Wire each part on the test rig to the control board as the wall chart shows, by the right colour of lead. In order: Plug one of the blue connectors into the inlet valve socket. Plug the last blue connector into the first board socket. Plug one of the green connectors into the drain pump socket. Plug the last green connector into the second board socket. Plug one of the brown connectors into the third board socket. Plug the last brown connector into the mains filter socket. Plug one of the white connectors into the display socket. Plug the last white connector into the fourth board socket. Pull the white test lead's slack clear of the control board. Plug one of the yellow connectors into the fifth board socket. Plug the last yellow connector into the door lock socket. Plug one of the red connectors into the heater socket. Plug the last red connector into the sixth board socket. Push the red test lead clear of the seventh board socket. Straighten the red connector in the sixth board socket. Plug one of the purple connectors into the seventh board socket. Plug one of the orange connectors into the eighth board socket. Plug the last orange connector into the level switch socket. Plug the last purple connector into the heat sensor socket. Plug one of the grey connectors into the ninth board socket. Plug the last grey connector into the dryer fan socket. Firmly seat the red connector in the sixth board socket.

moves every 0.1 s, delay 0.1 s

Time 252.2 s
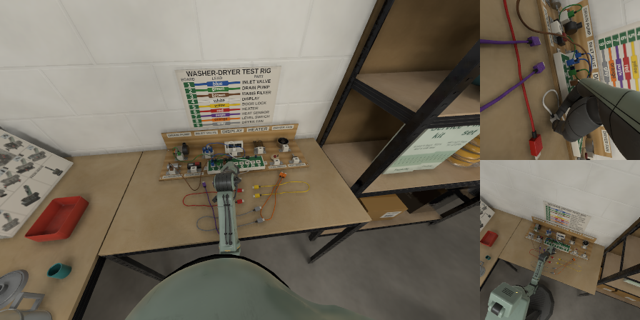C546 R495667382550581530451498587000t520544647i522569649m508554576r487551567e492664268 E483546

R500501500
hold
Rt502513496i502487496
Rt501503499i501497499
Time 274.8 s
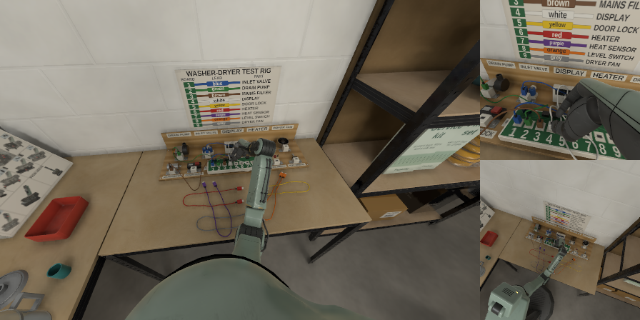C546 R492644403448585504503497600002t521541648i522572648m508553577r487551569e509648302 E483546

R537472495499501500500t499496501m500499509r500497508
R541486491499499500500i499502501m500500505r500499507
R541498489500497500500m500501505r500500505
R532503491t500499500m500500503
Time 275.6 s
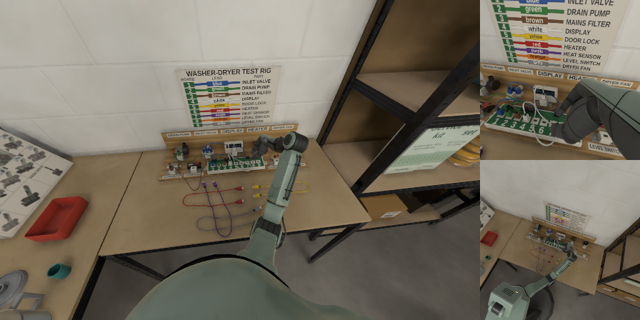C546 R517638398448585504502497600009t520536649i521575650m508553588r487548579e522644303 E483546

hold
hold
hold
R495498495503500495500i500501500
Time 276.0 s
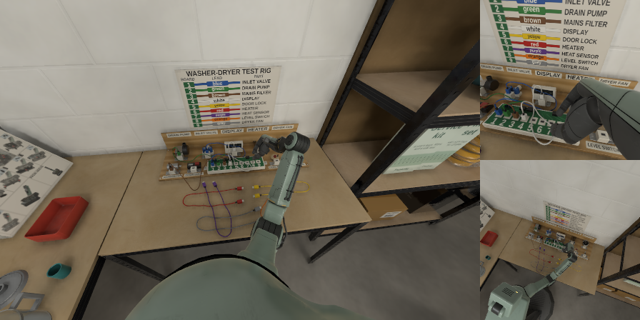C546 R517638398448585504502497600009t520536649i521575650m508553590r487548579e522644303 E483546

R491498489508500489500
R486507483512499482500
R482518480515498477500
R481526482516498475500
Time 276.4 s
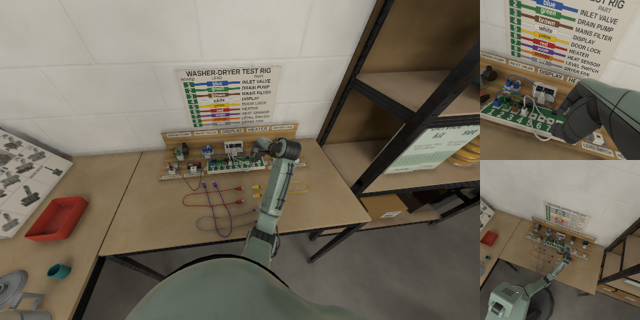C546 R513641392471594519498479598009t520536649i521576650m508553590r487548579e513653292 E483546

R483530485514498476500t500501500
R488527491510498483500t500503500i500498500m500500499
R494520498505499491500t499500500i500501500m499500500
R498511502i500500501
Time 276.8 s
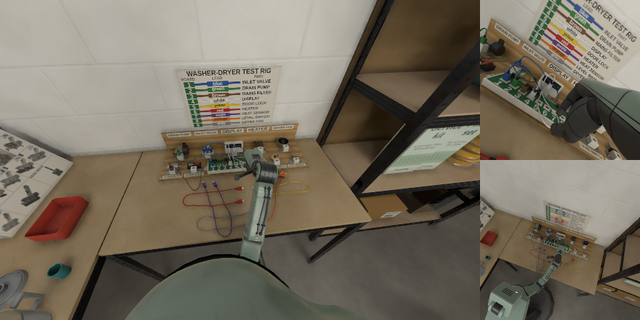C546 R509652389495594534489466593007t520538649i521575650m508553589r487548579e503662276 E483546

R500505501500500499500t500499500i500500501
R500501500i500499500
Rm501500500
Rt500501500i500499499
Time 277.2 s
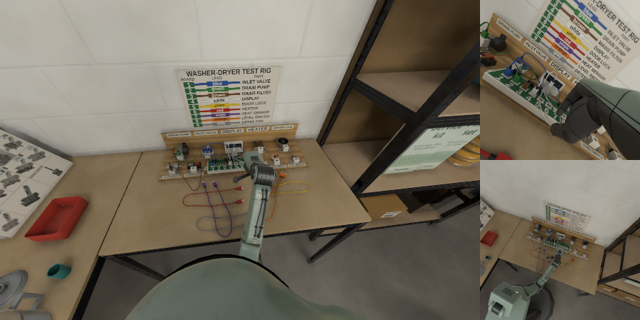C546 R508654389496594534488466593008t520537649i521575650m508553590r487548579e503662275 E483546

R500506502
R500513505
R499516506
R499514505
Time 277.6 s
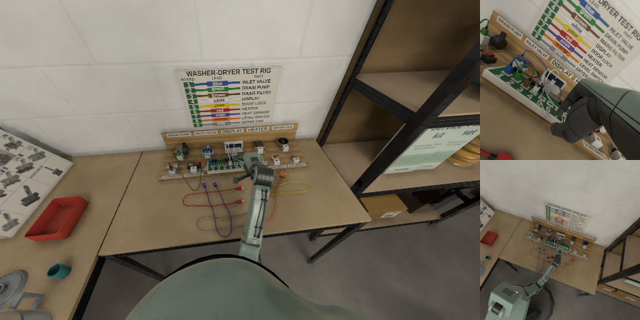C546 R508658390496594534488466593007t520538649i521574650m508553590r487548579e502662274 E483546

R499512503
R499508502
R500504502
hold
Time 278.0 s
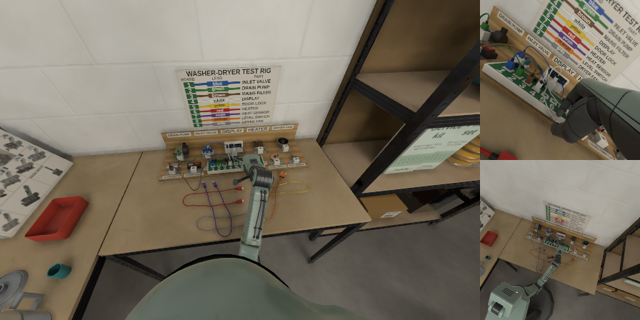C545 R508661392496594534488466593006t520538649i521574649m508553590r487548579e502663274 E483546

Ri500501501
Ri500502501
Rt500504500i500499501
Rt500505500i500497500
Rt500505500i500496500
Rt500504500i501495500
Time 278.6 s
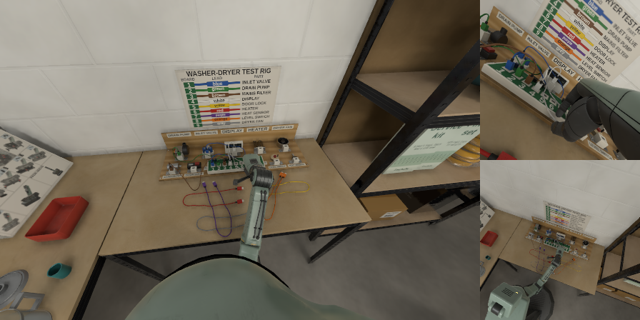C546 R508661392496594534488465593002t520542649i521572650m508553590r487548579e502663273 E483546

Rt500504500i501495500
Rt500504500i501494500
Rt500504500i501493499
Rt500504500i501491499
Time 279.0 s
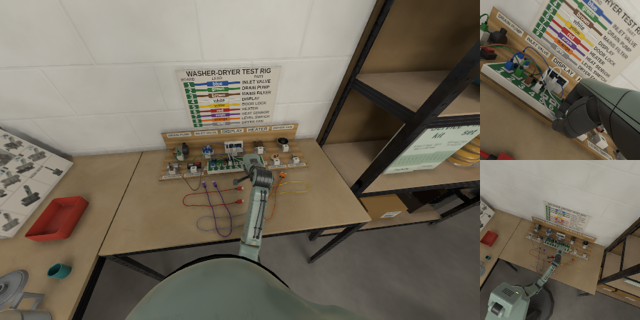C546 R508661392496594535488465593000t520546649i522570651m508553590r487548579e502663274 E483546

Rt500504500i501491498
Rt500505500i501490498
Rt500506500
Rt500505498
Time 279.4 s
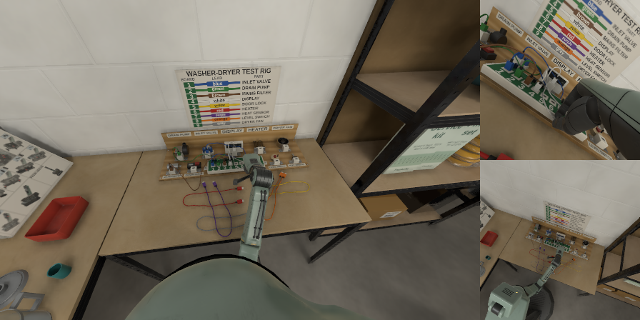C546 R508661392496594535488465593000t520549649i521568652m508553590r487548579e502663273 E483546

Rt501510496i503485496m500500497r500501498
Rt501514494i503480493m500499496r500500496
Rm500500496
R500503499m500500496r500500497
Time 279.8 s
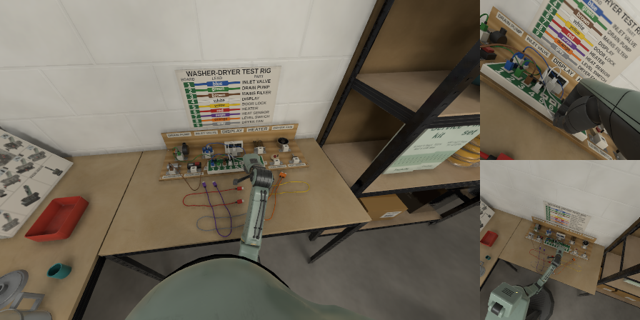C546 R508661392496594535488465593000t520552648i522567652m508552587r487548576e502663273 E483546

R498495498m500500496r500500497
R495484497499502500500m500500496r500500497
R490472495500508500500i503482494m500500496r500501497
R483469491500514500500m500500496r500501497
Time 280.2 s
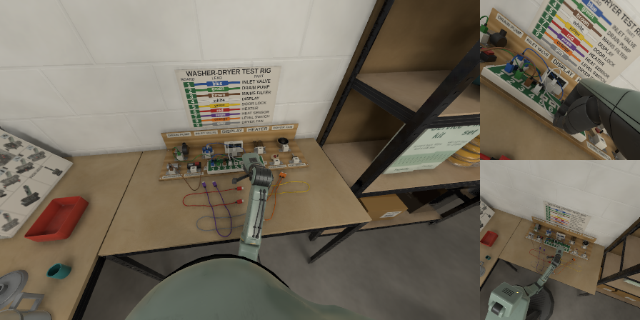C546 R506656391497594534491466594000t520551648i522566651m508553581r487548573e501662275 E483546

R477477489499519500500m500500496r500501497
R474486488499521500500r500501497
R473496488500522500500m500501498
R472509487500522500500r500502498
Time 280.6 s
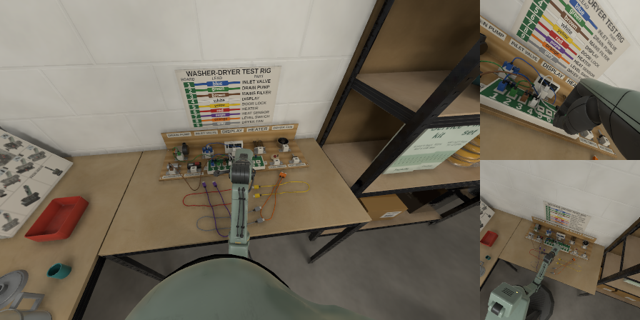C546 R497647386506594534518466592000t520551649i522565651m508553577r487550569e493662275 E483546

R471520486499521499500m500501499
R473527487500518499500
R476530489500514499500
R481529491499510500500
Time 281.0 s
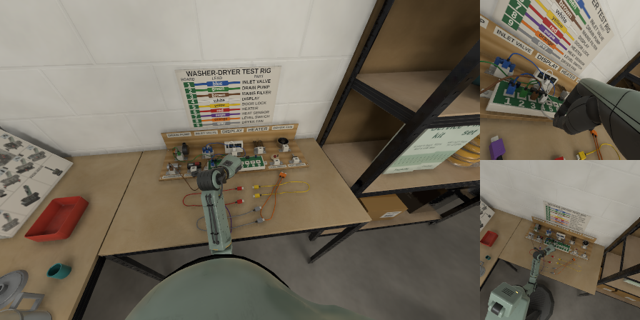C546 R486656380516594531544465583000t520551649i522565651m508554576r487552567e487664268 E483546

R485524493499507500500
R490517495
R494510496
R497504498
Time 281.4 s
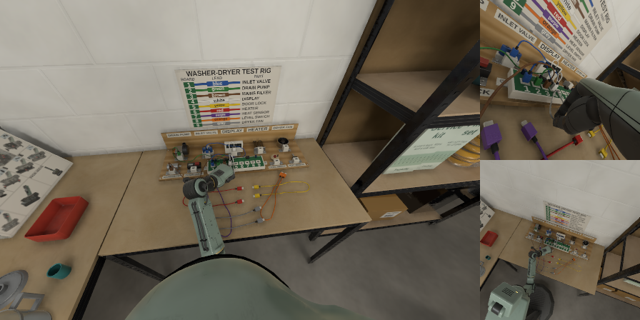C546 R480666377519594529551466579000t520551649i522565651m508554576r487552567e486664265 E483546

R499501500
hold
hold
Rt501512496i503484495
Rt500503498i501493497m500499504r500498504
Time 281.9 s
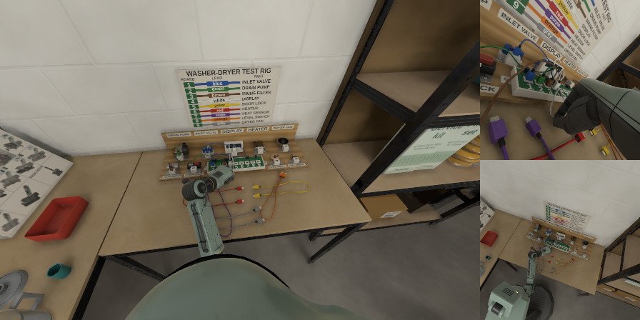C546 R479666377519594528551466579000t520551649i522565651m508554576r487552567e486664265 E483546

Rt500490500i499507499m500499507r500496508
Rt500483500i498515500m500497510r500498507
Rt500483500i498519499m500499509r500499507
Rt500490500i499511499m500500503r500500506
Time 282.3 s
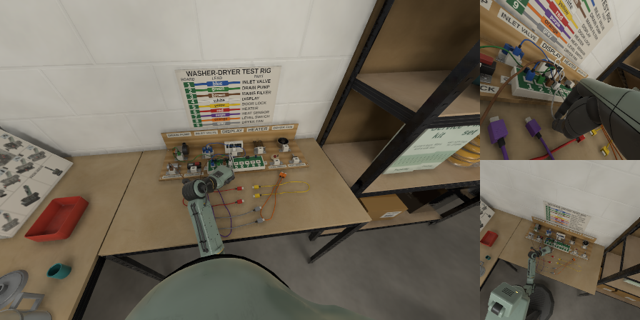C546 R479666377519594528551466579004t520539648i521574650m508551585r487549575e486664265 E483546

Rt500494501i500503500m500501502r500500504
Rt500495501i500499500m499501502
hold
R499500499t499494501
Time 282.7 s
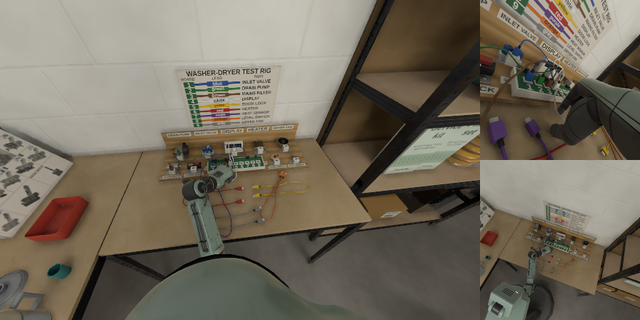C546 R479666377519594528551466579013t520535648i521580650m508552589r487548580e486664265 E483546

R499499499m500500501
hold
hold
hold
R500498500
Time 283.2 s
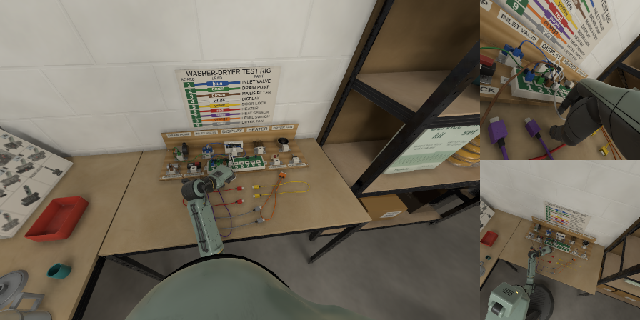C546 R479665377519594528551466579015t519532649i521580650m508552590r487549580e486664265 E483546

R500492500e501492499
R500484500t500500499e501483499
R500477500t501503500e500479500
R500475500e499479502
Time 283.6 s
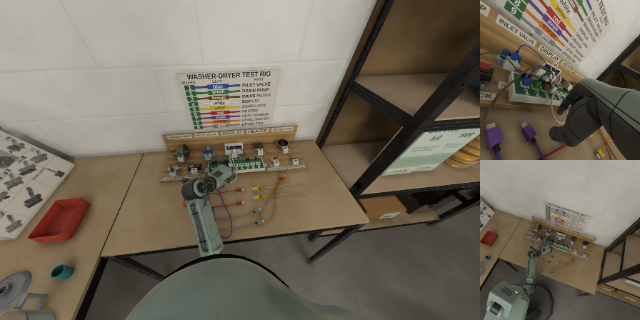C546 R479665377519594528551466579017t519530649i521580650m508552590r487549580e486664266 E483546

R500476500t500502500e500479501
R500478500e500479500
R500480500e500480499
R500480500e500480500
